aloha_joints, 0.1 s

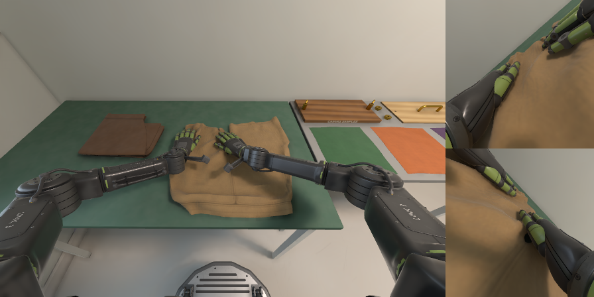R joints 60 27 -90 81 -166 31 -117, 593 -26 717, 29 16 -94, 82 47 33, 30, tips 56 104 74, 27 143 97, 4 154 101, -18 145 97, -40 123 85. L joints 58 34 -89 87 0 -53 89, 610 146 719, 37 0 -93, -93 0 -37, 30, tips 55 -104 74, 27 -144 96, 4 -154 101, -18 -145 97, -40 -123 85. Torso joints 345. Base. Head 0 48. Camera 100 0 1312, 67 0 -74, 0 -100 0
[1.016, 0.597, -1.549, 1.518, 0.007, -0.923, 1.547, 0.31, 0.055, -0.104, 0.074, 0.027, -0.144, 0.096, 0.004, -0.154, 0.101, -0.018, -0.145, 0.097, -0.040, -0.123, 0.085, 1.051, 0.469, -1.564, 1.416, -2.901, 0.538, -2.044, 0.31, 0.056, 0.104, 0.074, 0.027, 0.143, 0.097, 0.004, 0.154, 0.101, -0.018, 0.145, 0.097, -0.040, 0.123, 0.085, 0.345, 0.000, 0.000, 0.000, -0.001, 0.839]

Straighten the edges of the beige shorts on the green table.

[1.011, 0.610, -1.546, 1.515, 0.004, -0.914, 1.545, 0.31, 0.056, -0.104, 0.074, 0.027, -0.143, 0.097, 0.004, -0.154, 0.101, -0.018, -0.145, 0.097, -0.040, -0.124, 0.084, 1.066, 0.460, -1.591, 1.402, -2.853, 0.542, -2.062, 0.15, 0.056, 0.103, 0.074, 0.027, 0.140, 0.099, 0.005, 0.142, 0.113, -0.018, 0.145, 0.097, -0.040, 0.123, 0.085, 0.345, 0.000, 0.000, 0.000, 0.000, 0.839]
